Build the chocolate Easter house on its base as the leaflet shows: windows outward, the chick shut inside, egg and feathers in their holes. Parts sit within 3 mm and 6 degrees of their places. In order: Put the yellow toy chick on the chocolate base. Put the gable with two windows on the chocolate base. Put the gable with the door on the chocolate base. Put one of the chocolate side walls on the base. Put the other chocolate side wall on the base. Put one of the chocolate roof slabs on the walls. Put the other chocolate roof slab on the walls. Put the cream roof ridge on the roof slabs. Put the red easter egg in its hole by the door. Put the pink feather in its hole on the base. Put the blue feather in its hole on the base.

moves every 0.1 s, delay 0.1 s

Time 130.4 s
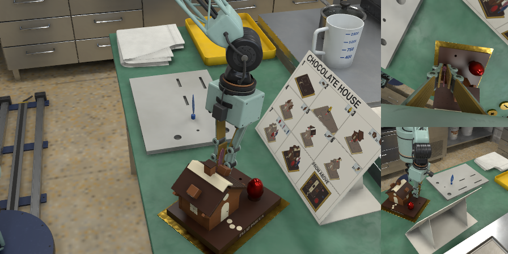C537 R521708484489599490569501428013e445545509

hold
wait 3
R501502500500498499500
R502504501500498498500
R501505501
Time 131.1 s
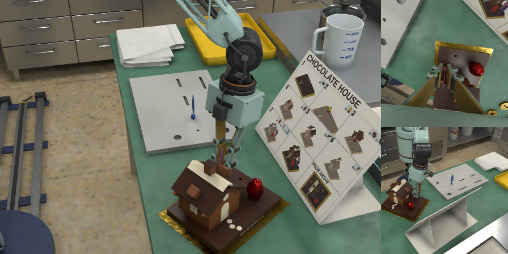C537 R522708484489599490570501429013e445545509

R500505500
R500505500
R500505500
R500504500
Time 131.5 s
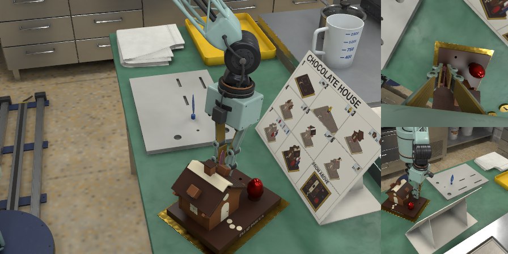C537 R522710484490599490571500429013e445546509

R500505500
R500505500
R500505500
R500505500
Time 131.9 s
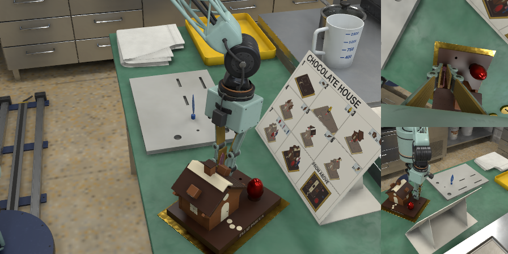C537 R522712484490599490571500429013e446547508

R500504500
R500500500
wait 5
R500500500500500500516
hold
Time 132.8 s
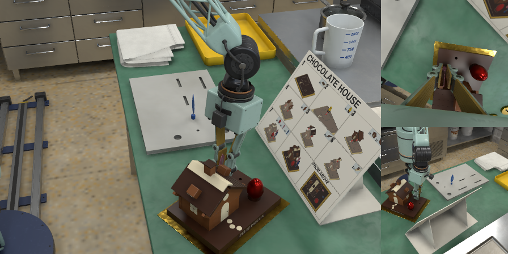C537 R522713484491599490571500429013e446547508

hold
hold
hold
hold
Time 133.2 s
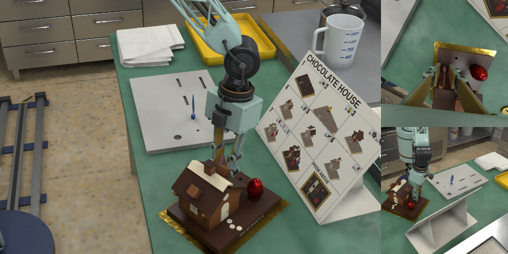C537 R522713484491599490571500429029e446547508

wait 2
R501490501
R502479502
R502471503
R503471503
